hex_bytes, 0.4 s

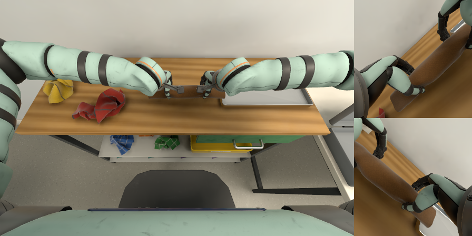R 103 419 342, -14 99 2, -3 -3 100, 38, tips 13 14 105, 19 65 106, 4 65 106. L -29 418 342, 14 99 2, -7 3 -100, 39, tips 13 -11 105, 16 -62 105, 3 -62 106. Base. Head 0 55. Camera 1354, 0 88 47, 100 0 0

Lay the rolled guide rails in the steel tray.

7AA7257E38028047E6B4D8008008008008008008008008008718E07FF8048007ECB3A800800800800800800800800800800800800800800
